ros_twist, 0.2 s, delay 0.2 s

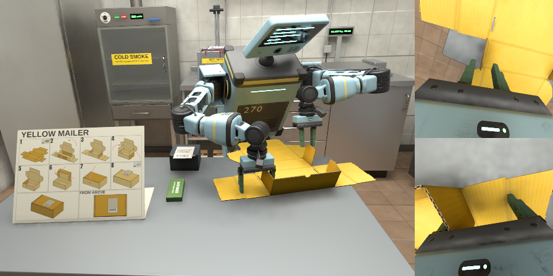R 577 -197 15, 3 0 -100, -2 -100 0, 101. L 400 92 81, 21 -1 -98, -2 -100 1, 36. Base. Camera 1451 -527 583, -91 16 -37, 19 98 -4

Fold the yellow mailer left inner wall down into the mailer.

right_twist: {linear: {x: 0.000, y: 0.000, z: 0.000}, angular: {x: 0.00, y: 0.00, z: 0.00}}
right_gripper: {position: 0.100}
left_twist: {linear: {x: 0.001, y: 0.001, z: -0.009}, angular: {x: 0.00, y: 0.00, z: 0.00}}
left_gripper: {position: 0.036}
cmd_vel: {linear: {x: 0.000, y: 0.000}, angular: {z: 0.00}}
